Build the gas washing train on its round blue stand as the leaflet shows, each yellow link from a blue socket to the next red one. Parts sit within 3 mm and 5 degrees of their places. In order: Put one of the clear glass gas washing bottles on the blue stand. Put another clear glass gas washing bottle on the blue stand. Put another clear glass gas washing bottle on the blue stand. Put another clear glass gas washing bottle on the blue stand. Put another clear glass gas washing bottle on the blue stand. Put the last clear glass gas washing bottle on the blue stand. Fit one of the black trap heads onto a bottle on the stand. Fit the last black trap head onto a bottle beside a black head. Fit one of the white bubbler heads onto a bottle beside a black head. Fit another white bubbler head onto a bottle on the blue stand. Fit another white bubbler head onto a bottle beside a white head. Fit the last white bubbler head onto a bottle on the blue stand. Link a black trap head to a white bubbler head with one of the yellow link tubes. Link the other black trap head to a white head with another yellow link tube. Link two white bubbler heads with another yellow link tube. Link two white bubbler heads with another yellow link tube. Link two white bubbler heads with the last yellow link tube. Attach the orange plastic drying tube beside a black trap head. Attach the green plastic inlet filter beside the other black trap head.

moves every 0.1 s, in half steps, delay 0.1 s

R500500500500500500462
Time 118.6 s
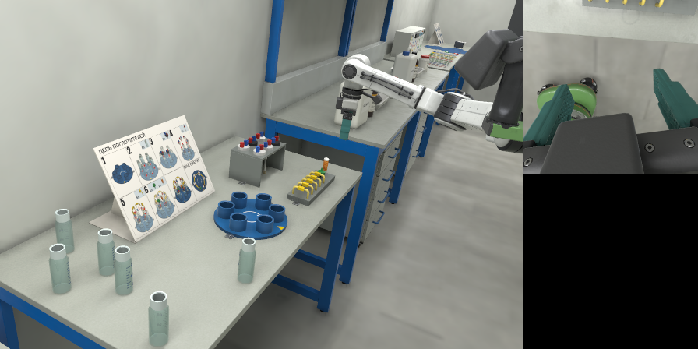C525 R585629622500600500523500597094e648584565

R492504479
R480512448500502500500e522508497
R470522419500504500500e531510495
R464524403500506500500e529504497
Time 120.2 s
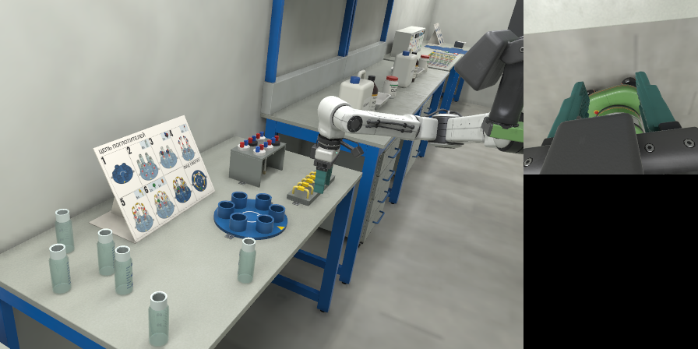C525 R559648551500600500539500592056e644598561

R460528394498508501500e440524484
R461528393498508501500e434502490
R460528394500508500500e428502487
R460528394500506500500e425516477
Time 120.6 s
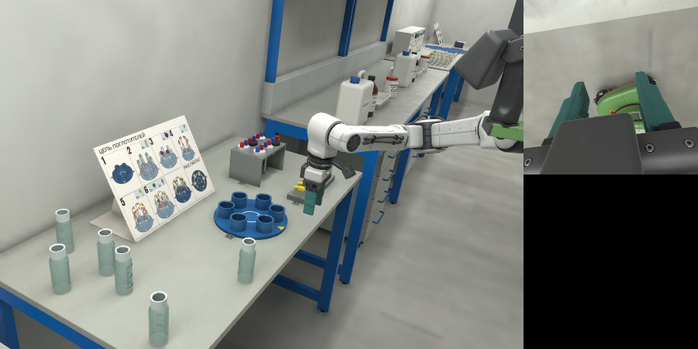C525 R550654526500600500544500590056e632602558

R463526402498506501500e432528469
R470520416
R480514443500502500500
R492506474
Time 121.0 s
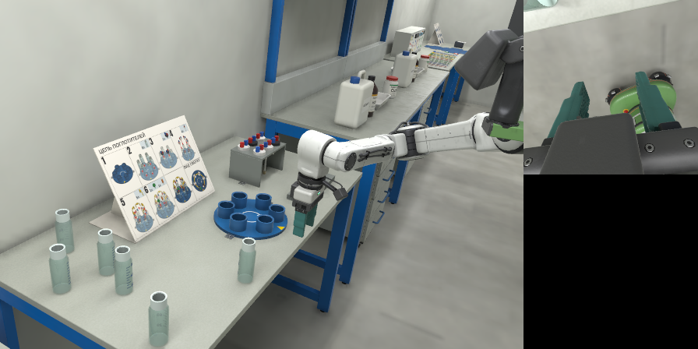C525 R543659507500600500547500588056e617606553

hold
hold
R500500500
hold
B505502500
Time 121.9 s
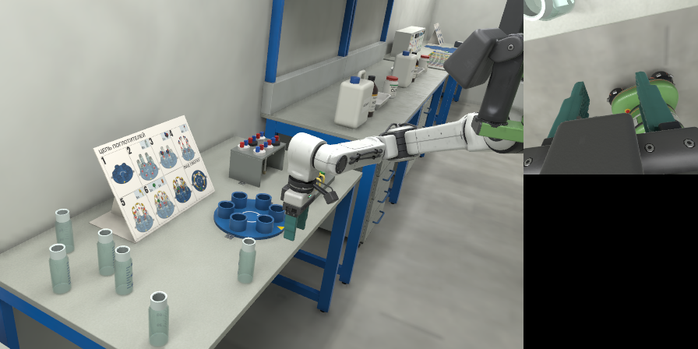C525 R536660505500600500547500588056e610607551

B533511501
B535511500
B534512500
B531511501
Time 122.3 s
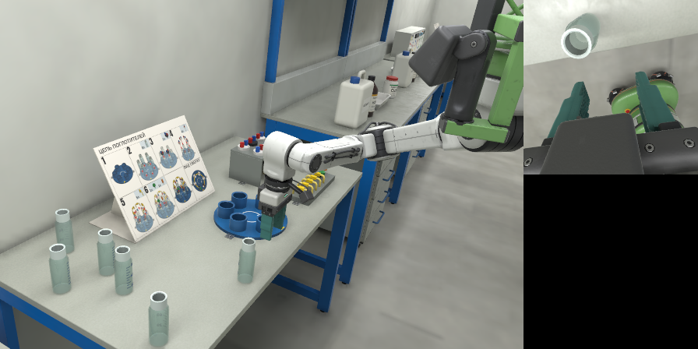C525 R523660503500600500547500588056e595607549

B527509501
B521507500
B513504500
B505502501
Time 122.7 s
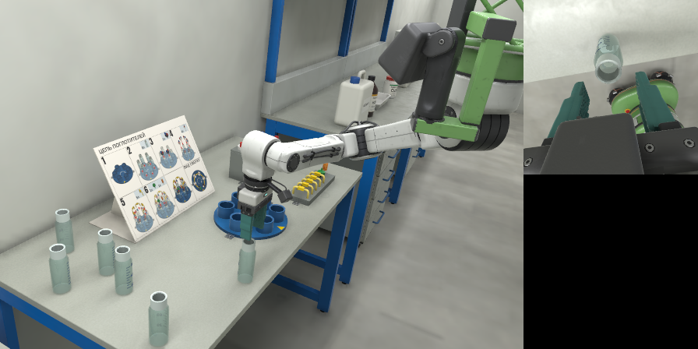C525 R509660501500600500547500588056e582607548

hold
hold
hold
R500520503
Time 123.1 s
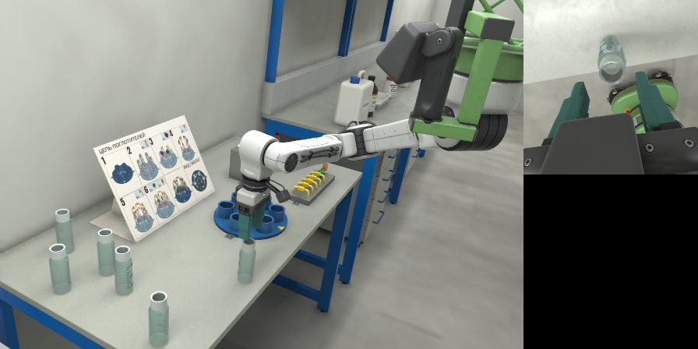C525 R509660501500600500547500588056e581607547

R499540506
R499550506
R501548502500502500471
R500536500
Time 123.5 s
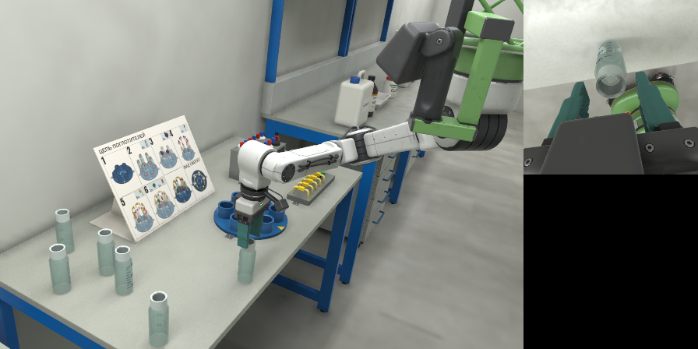C525 R508668502500600500547500588056e582610546

R500524500
hold
hold
hold
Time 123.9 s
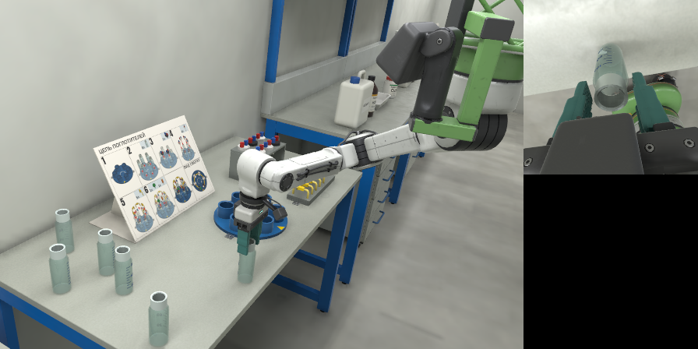C525 R508672502500600500548500588045e583613545

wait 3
R500500500500500500493
R500500500500500500504
hold
hold
R503470508e501482512
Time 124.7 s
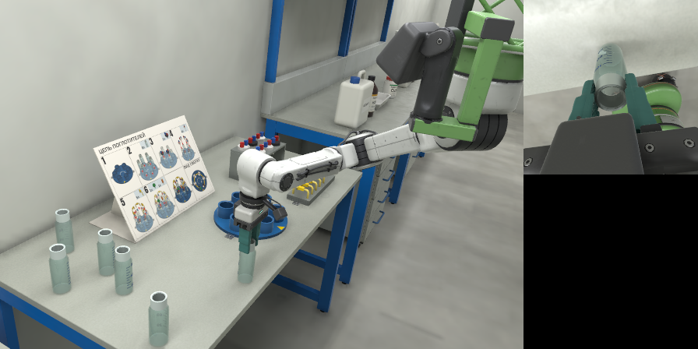C525 R508672502500600500548500588033e583613545

R505444518e506468523
R513434547
R523444574500498500500
R528452593
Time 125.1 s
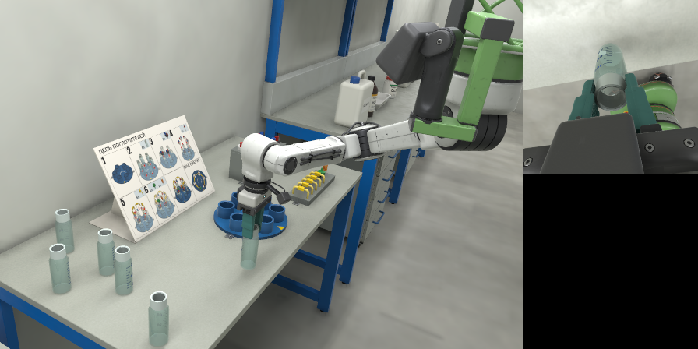C525 R510662508500600500548500588033e584608548

R530462599
R530472599e557466526
R530474601e556466524
R530478601e553470519
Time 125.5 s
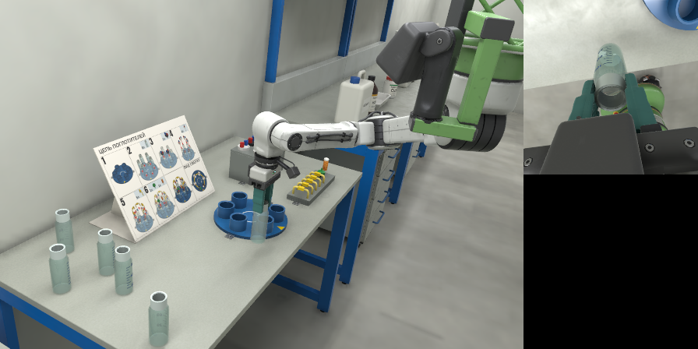C525 R516655529500600500547500588033e597602555

R531482603e549474514
R531486603e545474512
R532490605e541476510
R531494603
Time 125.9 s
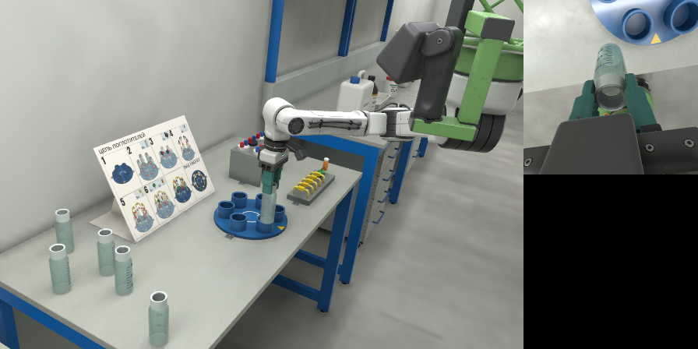C525 R521652547500600500547500588033e607596558

R529494604
R531502603
R530508599e515486504
R524518583e507492503
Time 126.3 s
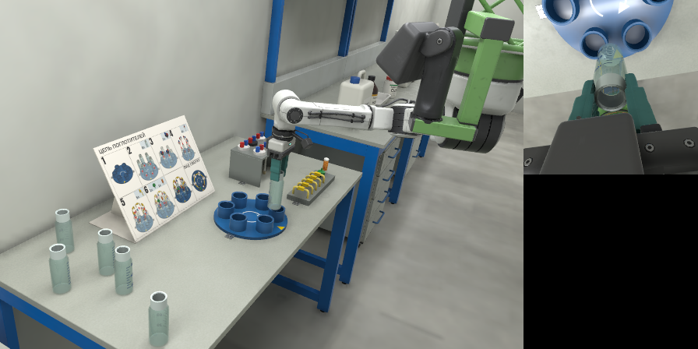C525 R528652572500600500547500588033e613593559

R518524561e503500500
R510520532
hold
R500500500
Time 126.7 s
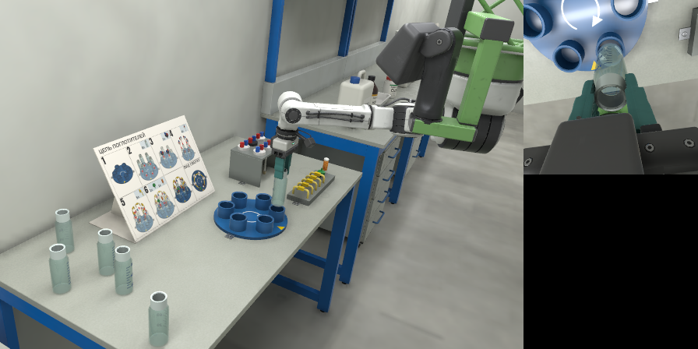C525 R531656583500600500547500588033e614592559

hold
hold
R499510498
R499522498
R499528498
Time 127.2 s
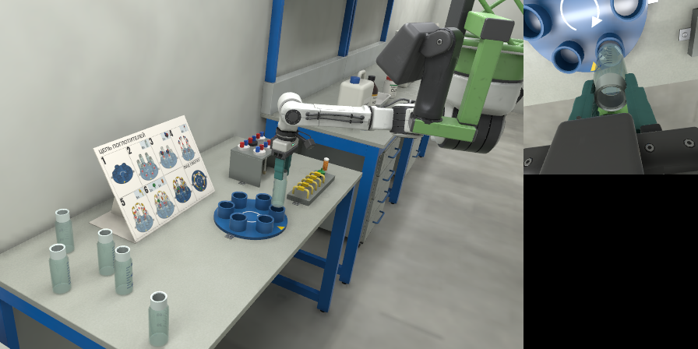C525 R531657582500600500547500588033e614593559

R500528500
R500534500
R502540499
R502536499
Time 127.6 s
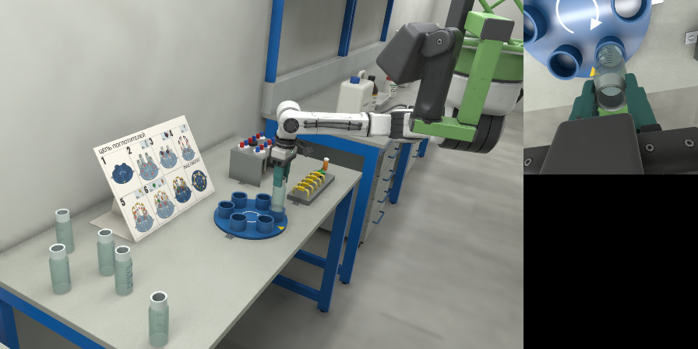C525 R531664582500600500547500588033e613596558

R500528500
R500518500
R500512500
R500506500
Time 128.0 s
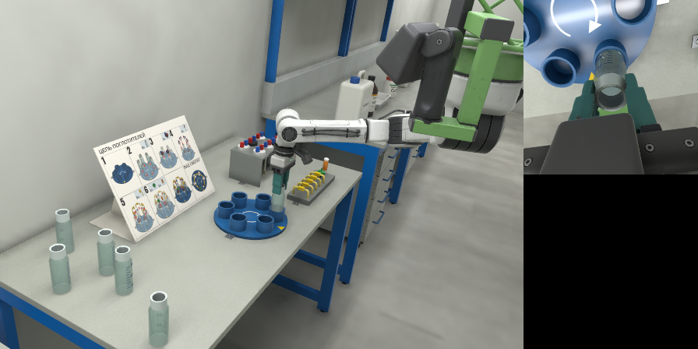C525 R531670582500600500547500588033e613600557

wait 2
R500502500500500500519
hold
R502500499
hold
R502498499
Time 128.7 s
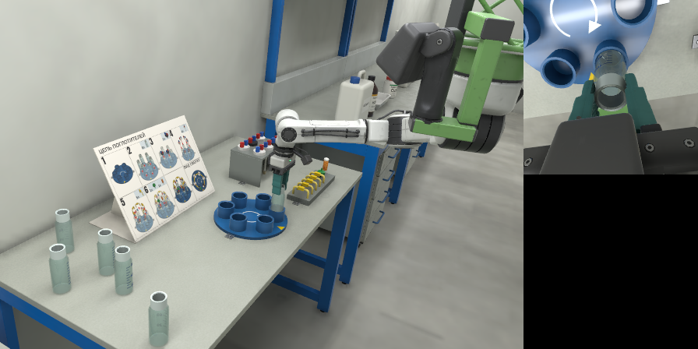C525 R531670582500600500547500588033e612600557

R500490500500500500517e501488504
R500464500e504476509
R498438497e505468511
R487430475e500472510
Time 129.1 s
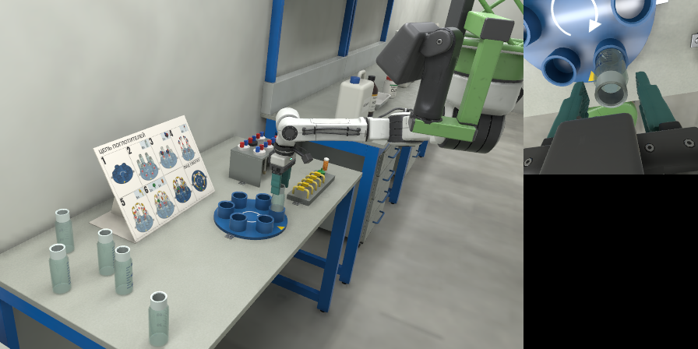C525 R531667582500600500547500588056e613598557

R472440446e490480507
R460464418e478494503
R453482406e467504499
R449496399e458512495
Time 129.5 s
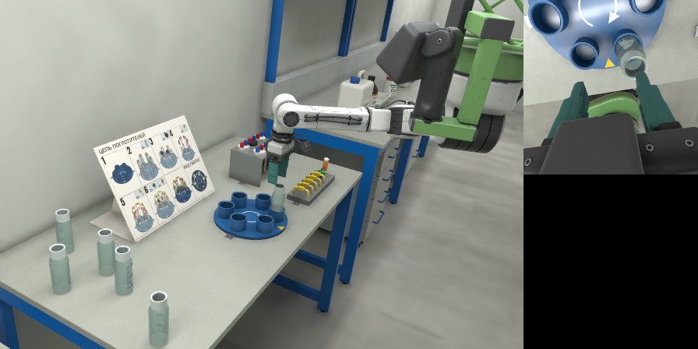C525 R526655573500600500547500588056e611594559

R448500398e451514493
R448504398e447516491
R448502398e443514489
R448504398e438516485
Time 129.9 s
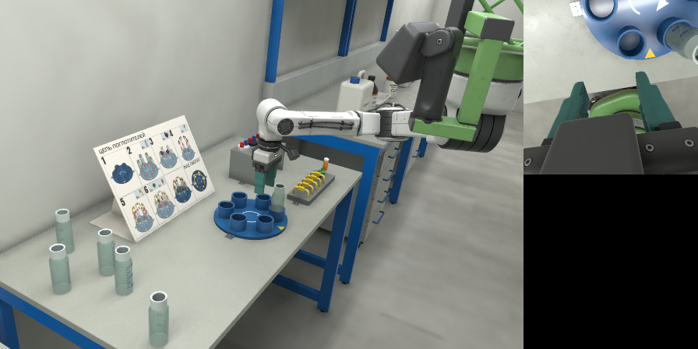C525 R517655554500600500547500588056e602596558

R450502398e436516482
R450502398e432514479
R448502398e428512475
R448504398e425512470
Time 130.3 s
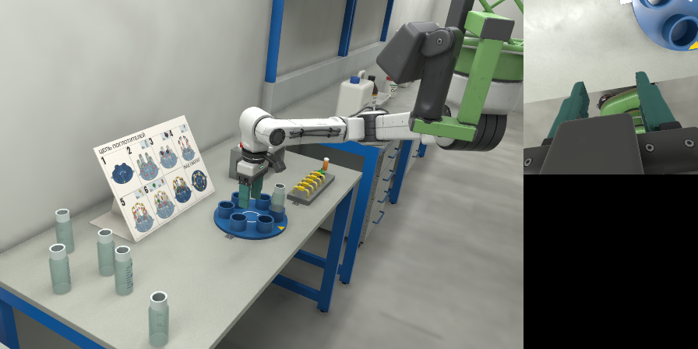C525 R506655530500600500547500588056e588599554

R449504399e424510465
R449502399e424510461
R448502398e420508456
R448504398e422506452
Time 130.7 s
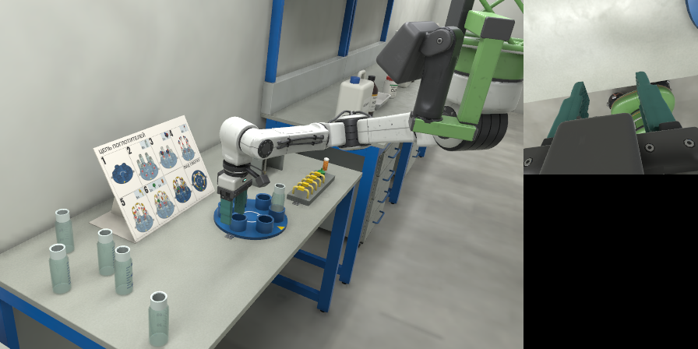C525 R495656509500600500547500588056e572601546

R449504399e424504448
R449502399e425500442
R450502398e426500437
R449502396e428496433
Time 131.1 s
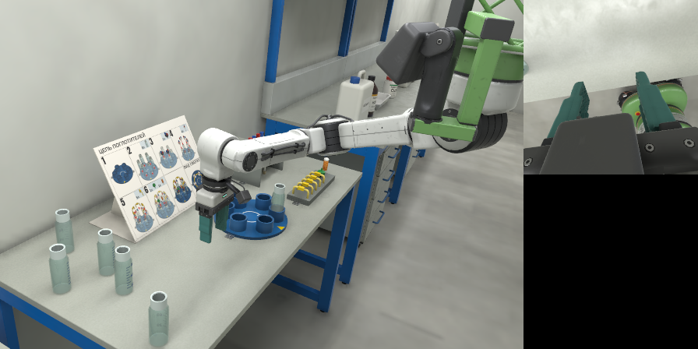C525 R486657490500600500547500588056e556602535

R448502398e431496426
R449502399e433492422
R449504399e441492419
R449506399e441488412
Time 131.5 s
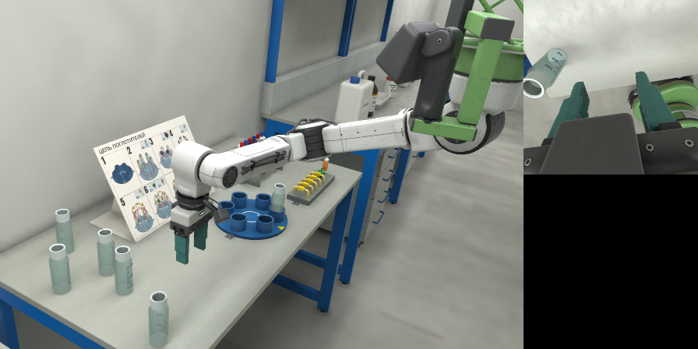C525 R475658469501600500547500588056e541601520

R450512401e448490409
R460522418e463498419
R470530440e477504436
R484522470
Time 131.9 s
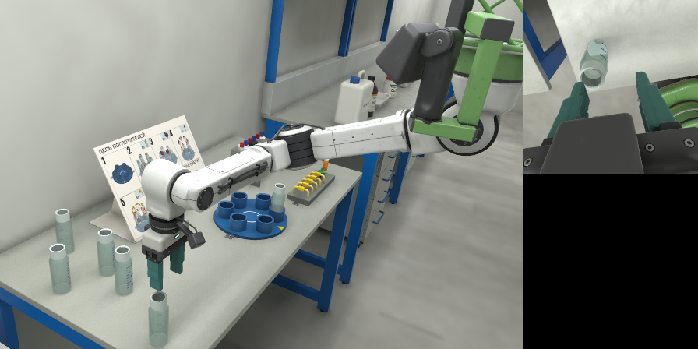C525 R464661446501600500547500588056e530599501

R493508490
hold
hold
hold
R502526499
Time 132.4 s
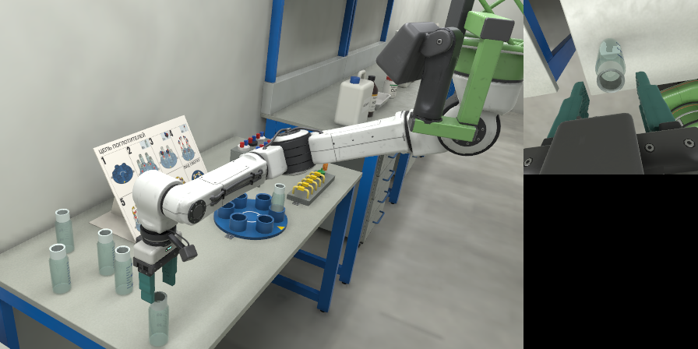C525 R462664442500600500547500588056e529599496

R502550499500500500470
R502548499
R500524500
R500508500
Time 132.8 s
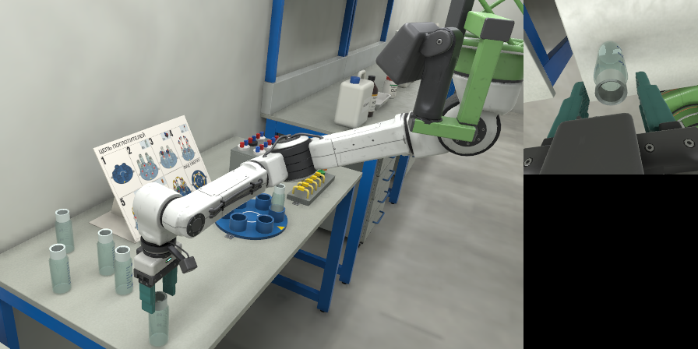C525 R462671442501600500547500588056e530603494

hold
R500500500
hold
hold
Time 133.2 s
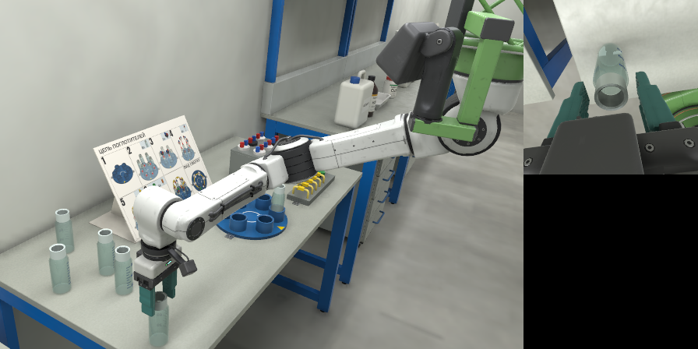C525 R462672442500600500547500588056e530604494

hold
hold
hold
hold
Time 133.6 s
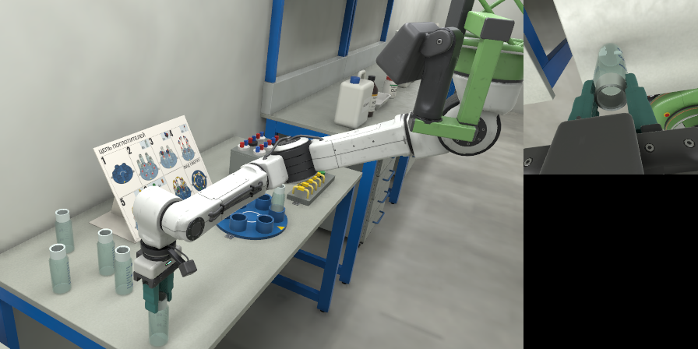C525 R462672442500600500547500588034e530604494

R505472507
R511444519500500500504e502476538
R524440552
R538456578
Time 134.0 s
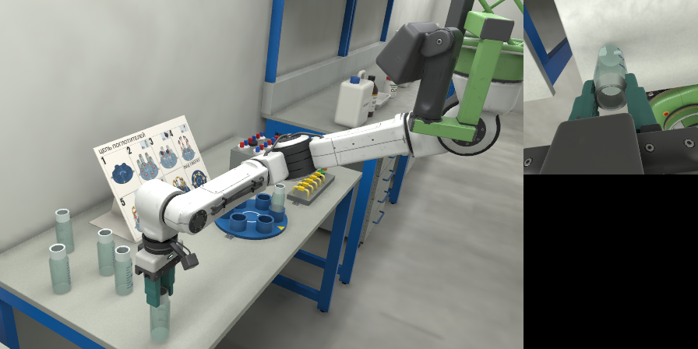C525 R463669443500600500547500588034e530602497

R548472596e549506595
R550480599e554504591
R551488601e561506587
R550492599e564504580
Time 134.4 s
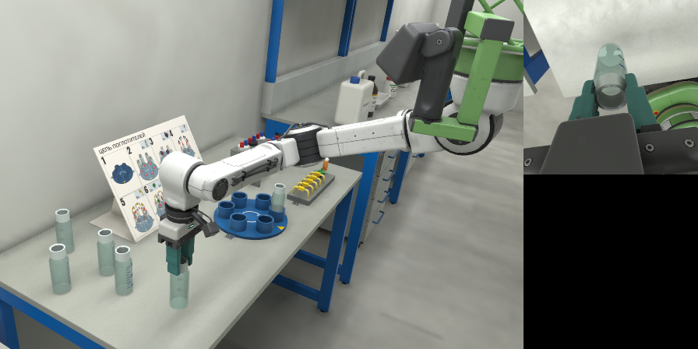C525 R472660462500600500547500588034e539602516

R550492599e567504575
R550492599e572502571
R551492601e573500566
R551490601e574498560
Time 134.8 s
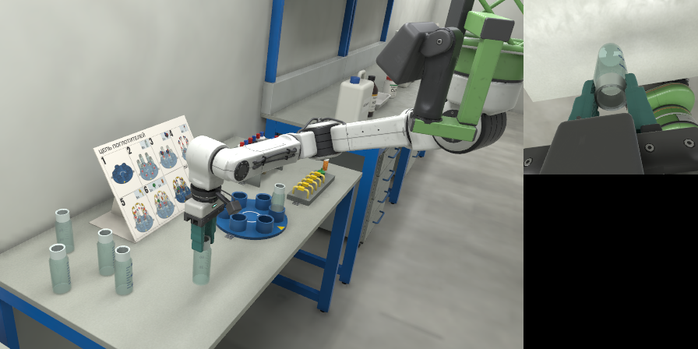C525 R481658480500600500547500588034e552603532

R550490599e574496556
R550490599e576492552
R550490599e575490548
R550490599e576490542
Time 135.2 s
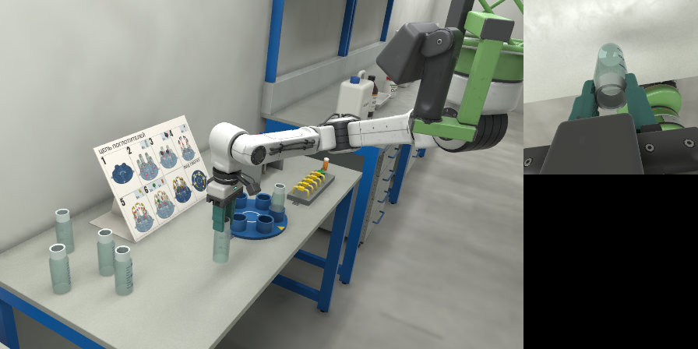C525 R492657503500600500547500588034e568602544

R550492599e575490538
R549492600e575486533
R550492599e571486528
R550490599e570486524
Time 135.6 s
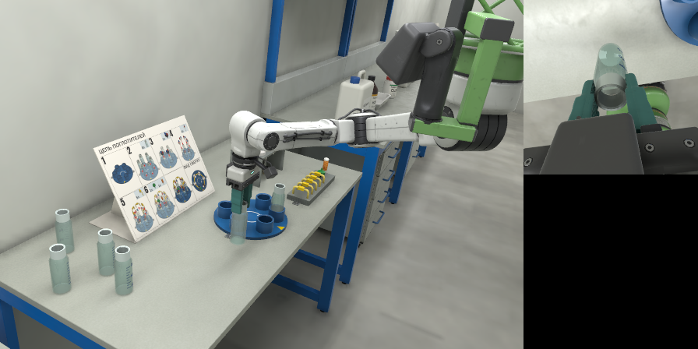C525 R502655524500600500547500588034e584600552

R550490599e567484522
R550492599e564482518
R550496599e559484515
R548500596e553488509
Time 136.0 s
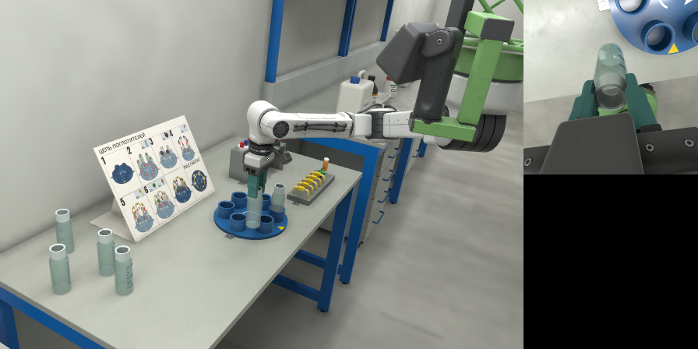C525 R512653545500600500547500588034e598597557

R540512582e542496505
R530522560e530502501
R516518533
R505506511
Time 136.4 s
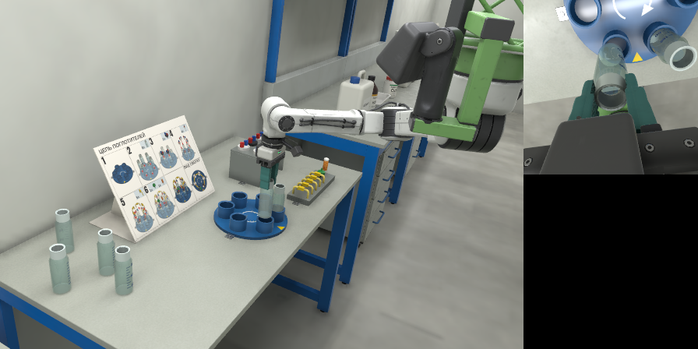C525 R521656562500600500547500588034e606595558

hold
hold
hold
R500506500
R500514500
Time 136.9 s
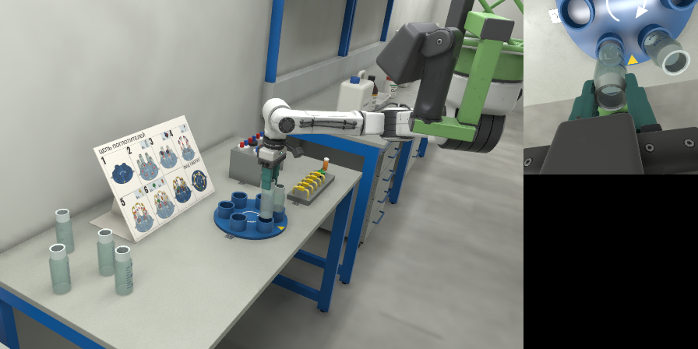C525 R521657564500600500547500588034e607596558

R500522500
R500526500
R502534499
R502538499
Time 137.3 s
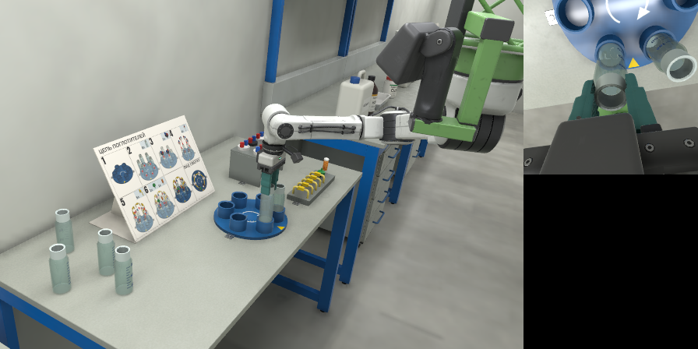C525 R521662564500600500547500588034e607598557

R500536500
R500530500
R500520500
R500512500
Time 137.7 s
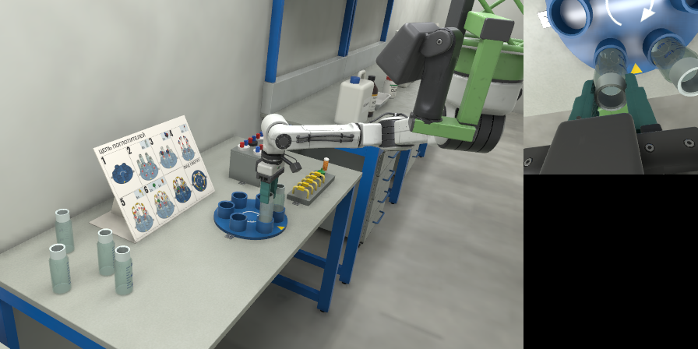C525 R521669563500600500547500588034e606602556

hold
hold
R500502500500502500518
R500500500
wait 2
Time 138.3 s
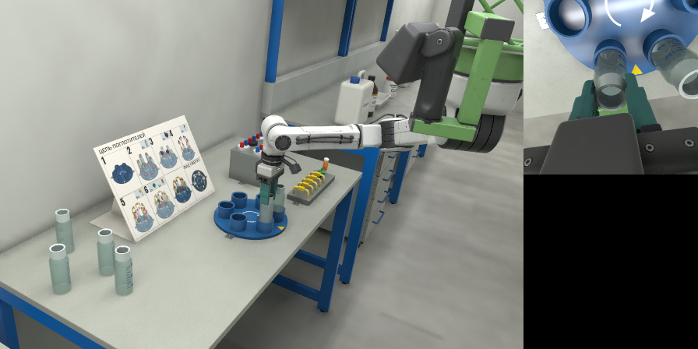C525 R521670564500600500548500588034e606603555

R502498499
R502488499500500500511e505490504
R500464500e504478509
R499442496e504470512
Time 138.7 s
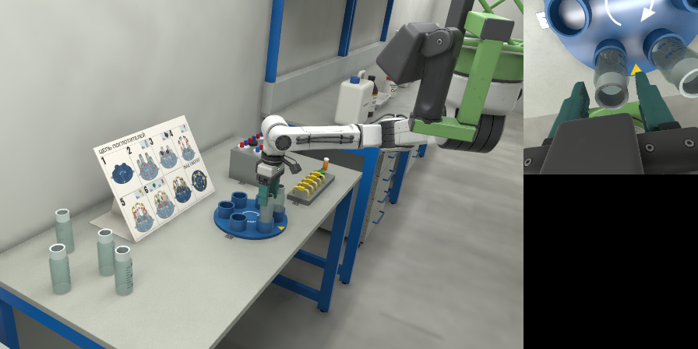C525 R521669563500600500548500588056e606602556

R495436472e500474510
R488444445e495482506
R481464418e483498500
R479484400e475508496
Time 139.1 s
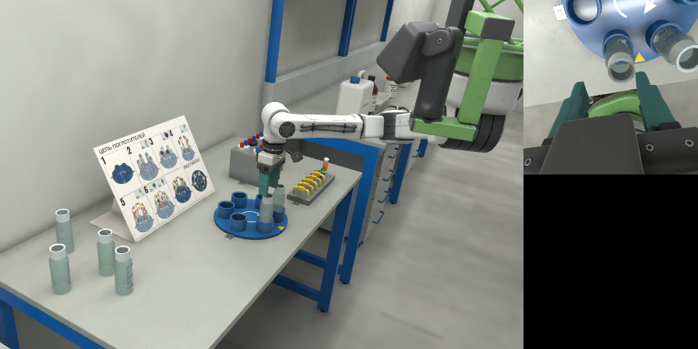C525 R520657558500600500548500588056e606597557

R476500390500498500500e466518490
R478506388e462522488
R478508388e457524484
R477508391e450524481
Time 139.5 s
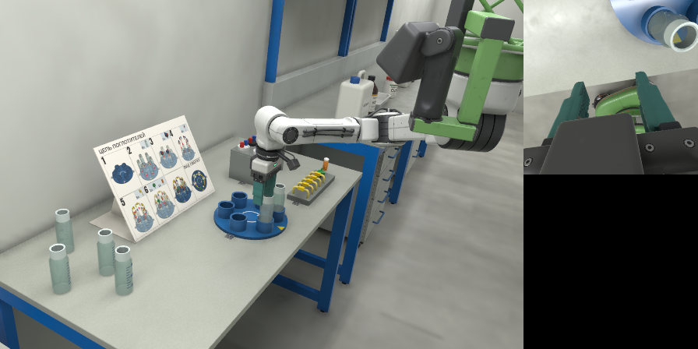C525 R516656539500600500547500588056e600600556

R477508391e446524479
R477508391e441524475
R477508391e439522472
R477508391e435522467
